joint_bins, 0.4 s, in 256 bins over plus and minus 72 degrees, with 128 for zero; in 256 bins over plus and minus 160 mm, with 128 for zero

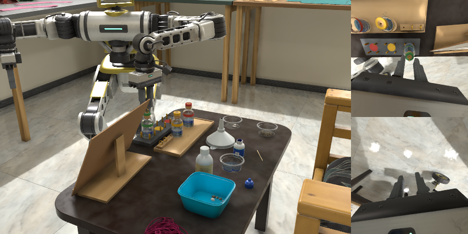R joints 74 77 -63 118 -88 102 -79, 361 -339 173, 0 -1 -100, -86 -51 0, 30. L joints 100 42 -101 99 96 -84 -71, 461 179 137, 1 0 -100, 80 -60 1, 22. Torso joints 32. Base. Camera 1608 360 586, -92 -7 -39, -7 100 -1

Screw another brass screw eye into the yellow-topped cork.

128 128 128 128 128 128 128 70 128 132 124 113 129 129 126 35 127 128 128 128
